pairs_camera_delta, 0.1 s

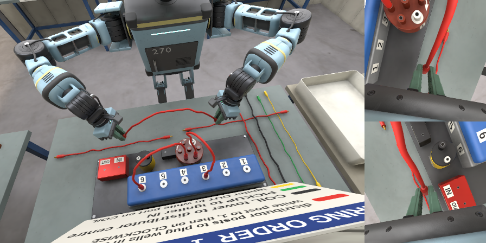R -246 59 701, 32 53 78, -4 83 -55, 14. L 151 -8 726, -21 58 79, -23 -81 54, 14. Base. Camera 765, -4 -54 -84

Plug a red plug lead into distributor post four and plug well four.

R: position x=+37 y=+11 z=-18 rotation rx=-0.9 ry=+8.5 rz=+0.0 grip=-13 | L: position x=-3 y=+11 z=-15 rotation rx=-2.2 ry=-6.9 rz=+2.5 grip=-14 | base forward=+0 left=+0 turn_left=+0.0
